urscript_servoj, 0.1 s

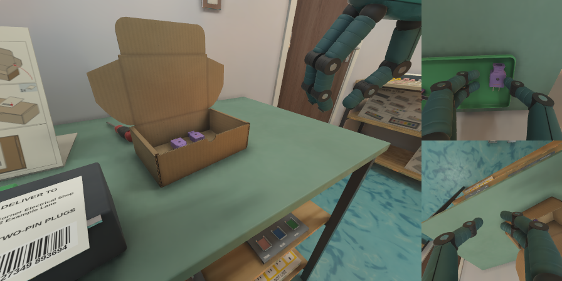R joints 85 82 -55 136 87 -84 -14, 397 -207 166, 20 8 -98, -1 100 8, 30, tips 0 -24 145, 12 23 146, -12 23 147. L joints 67 127 -105 104 106 -40 3, 175 669 35, -7 13 -99, -95 -32 2, 42, tips 0 30 145, 12 -29 147, -12 -29 147. Torso joints 435. Base. Head -7 28. Camera 194 -11 220, 88 -10 -47, -12 -99 0
servoj([1.4814, 1.4241, -0.9526, 2.3740, 1.5210, -1.4645, -0.2505]) # right
rq_move(195) # right
set_thumb([0.000, -0.024, 0.145]) # right
set_index([0.012, 0.023, 0.146]) # right
set_middle([-0.012, 0.023, 0.147]) # right
servoj([1.1691, 2.2227, -1.8296, 1.8161, 1.8563, -0.6962, 0.0535]) # left
rq_move(171) # left
set_thumb([0.000, 0.030, 0.145]) # left
set_index([0.012, -0.029, 0.147]) # left
set_middle([-0.012, -0.029, 0.147]) # left
set_torso([0.435])
set_base([0.000, 0.000, 0.0000])
set_head([-0.1182, 0.4879])

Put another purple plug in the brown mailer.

servoj([1.4823, 1.4224, -0.9531, 2.3737, 1.5208, -1.4657, -0.2493]) # right
set_thumb([0.000, -0.025, 0.145]) # right
set_index([0.012, 0.022, 0.146]) # right
set_middle([-0.012, 0.023, 0.146]) # right
servoj([1.1655, 2.2036, -1.8376, 1.8034, 1.8577, -0.6822, 0.0564]) # left
set_middle([-0.012, -0.028, 0.146]) # left
